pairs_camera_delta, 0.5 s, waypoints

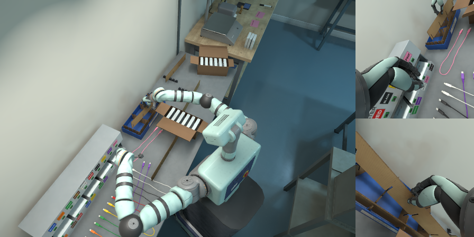R -208 -80 1532, -8 56 82, -86 -45 23, 0, tips 12 34 105, 20 45 105, 5 45 107. L -289 216 1219, -3 58 82, 57 68 -46, 13, tips 13 -27 105, 20 -53 105, 6 -53 106. Base. Camera 1348, 3 -58 -81

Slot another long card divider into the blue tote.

R: position x=-1 y=+10 z=+8 rotation rx=+4.7 ry=-2.1 rz=-3.3 thumb thumb_x=+0 thumb_y=+9 thumb_z=-3 index index_x=-1 index_y=-4 index_z=-2 middle middle_x=+0 middle_y=-4 middle_z=-2 | L: position x=+0 y=+0 z=+0 rotation rx=+0.0 ry=+0.0 rz=+0.0 grip=+1 thumb thumb_x=+0 thumb_y=+0 thumb_z=+0 middle middle_x=+0 middle_y=+0 middle_z=+0 | base forward=+0 left=+0 turn_left=+0.0
